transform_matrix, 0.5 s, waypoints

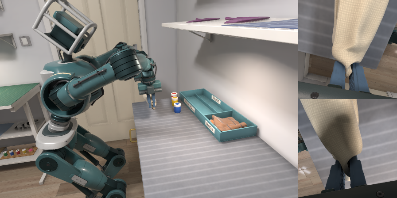R 405 -81 93, 6 1 -100, 100 0 6, 9. L 397 137 94, 7 -1 -100, -100 -1 -7, 8. Base. Camera 302 -959 498, 9 92 -39, 99 -13 -7
right matrix: 0.003 0.998 0.057 0.405 1.000 -0.003 0.011 -0.081 0.011 0.057 -0.998 0.093; gripper: 0.009
left matrix: 0.012 -0.998 0.065 0.397 -1.000 -0.012 -0.008 0.137 0.009 -0.065 -0.998 0.094; gripper: 0.008
base: 0.000 0.000 0.000

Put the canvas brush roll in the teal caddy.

right matrix: -0.019 0.968 0.251 0.590 1.000 0.015 0.017 -0.098 0.013 0.252 -0.968 0.117; gripper: 0.008
left matrix: 0.020 -0.967 0.255 0.579 -1.000 -0.021 0.000 0.121 0.006 -0.255 -0.967 0.117; gripper: 0.007
